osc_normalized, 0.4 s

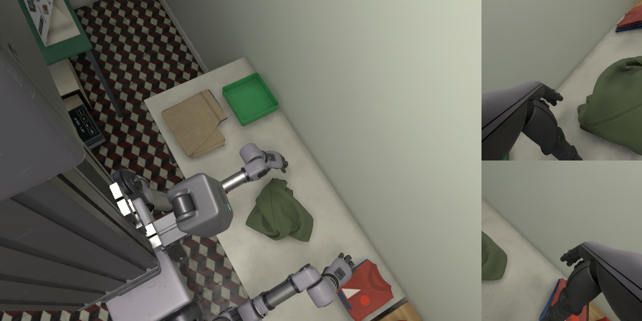R 573 -271 235, 17 3 -98, 97 18 17, 96, tips 15 -12 123, 26 105 124, 5 106 125, -16 106 122, -40 102 103. L 598 188 142, 0 0 -100, -95 31 1, 96, tips 15 12 123, 26 -105 124, 5 -106 125, -16 -106 122, -40 -102 103. Base. Camera 130 -190 1641, 23 30 -93, 87 -49 6

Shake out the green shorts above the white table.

[0.000, 0.000, 0.000, 0.000, 0.000, 0.000, -1.00, 0.000, 0.000, 0.000, 0.000, 0.000, 0.000, 0.000, 0.000, 0.000, 0.000, 0.000, 0.000, 0.000, 0.000, 0.000, 0.112, -0.156, -0.322, -0.001, 0.003, -0.059, -1.00, 0.000, 0.000, 0.000, 0.000, 0.000, 0.000, 0.000, 0.000, 0.000, 0.000, 0.000, 0.000, 0.000, 0.000, 0.000, 0.000, 0.000, 0.000]
